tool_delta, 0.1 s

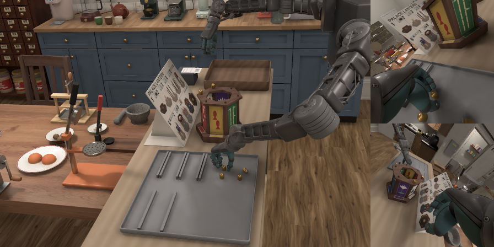R 77 692 1991, 0 100 0, -59 0 -81, 28, tips 15 26 124, 24 68 125, 6 69 125, -10 41 66. L 85 963 1375, 0 100 0, 72 0 -69, 31, tips 15 -24 124, 24 -70 125, 6 -70 125, -10 -41 66. Base. Camera 988, -4 48 88, 100 7 0

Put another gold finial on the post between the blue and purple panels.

R500500500500500500499t500500500i500500500m500499499r500500500 L500500503500500500491t500495500i500505500m500505500r500500500 B500500500
